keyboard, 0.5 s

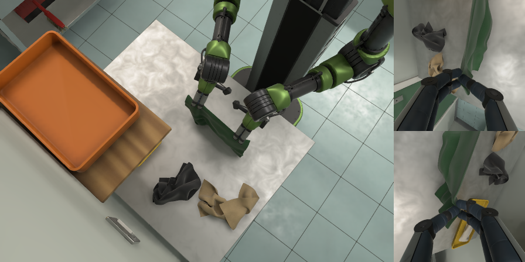R -4 1157 446, -32 88 -37, -25 -45 -86, 0, tips 0 -8 144, 12 3 146, -12 2 147. L 145 1156 318, -32 88 -36, 58 48 66, 0, tips 0 8 145, 12 -4 147, -12 -3 147. Base. Camera 2141, 0 96 28, 100 0 0

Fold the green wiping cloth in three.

R> a26 f33 s30 i1 L> a26 f33 s30 i1 l1
